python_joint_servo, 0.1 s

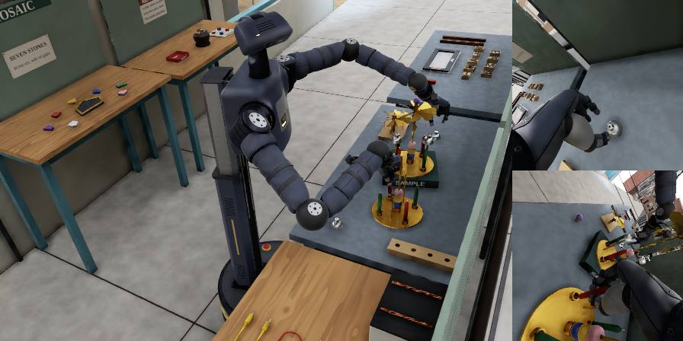R joints 53 37 -60 108 71 -63 -35, 502 -50 92, 28 0 -96, 1 100 1, 4, tips 15 36 124, 24 56 126, 6 54 125, -10 43 56, -22 42 51. L joints 90 50 -108 74 59 -54 70, 676 401 81, 0 0 -100, -87 -49 0, 23, tips 15 -21 125, 15 -73 126, 7 -44 74, -10 -41 66, -21 -40 59. Torso joints 725. Base. Camera 503 -1385 1103, -28 76 -58, 96 27 -11
right.servo_j([0.934, 0.649, -1.055, 1.888, 1.232, -1.108, -0.612])
right.gripper.move(0.004)
right.move_thumb(0.015, 0.036, 0.124)
right.move_index(0.024, 0.056, 0.126)
right.move_middle(0.006, 0.054, 0.125)
right.move_ring(-0.010, 0.043, 0.056)
right.move_little(-0.022, 0.042, 0.051)
left.servo_j([1.565, 0.868, -1.885, 1.294, 1.023, -0.938, 1.223])
left.gripper.move(0.023)
left.move_thumb(0.015, -0.021, 0.125)
left.move_index(0.015, -0.073, 0.126)
left.move_middle(0.007, -0.044, 0.074)
left.move_ring(-0.010, -0.041, 0.066)
left.move_little(-0.021, -0.040, 0.059)
torso.move(0.725)
base.move(0.000, 0.000, 0.000)

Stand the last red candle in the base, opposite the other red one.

right.servo_j([0.909, 0.646, -1.066, 1.873, 1.214, -1.081, -0.629])
right.gripper.move(0.000)
right.move_thumb(0.019, 0.047, 0.120)
right.move_index(0.022, 0.048, 0.123)
right.move_middle(0.006, 0.051, 0.124)
right.move_ring(-0.011, 0.043, 0.056)
right.move_little(-0.021, 0.042, 0.051)
left.move_thumb(0.016, -0.021, 0.125)
left.move_middle(0.007, -0.044, 0.073)
